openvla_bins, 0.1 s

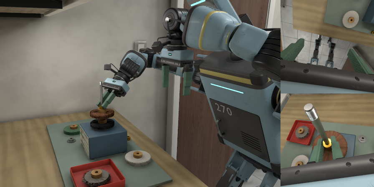R -155 46 1014, -52 76 -39, -74 -18 65, 19. L 113 -20 801, -1 97 25, -44 -23 87, 110. Base. Camera 507, 1 -97 -25

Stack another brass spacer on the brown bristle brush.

128 128 128 128 128 128 86 128 128 128 128 128 128 255 128 128 128
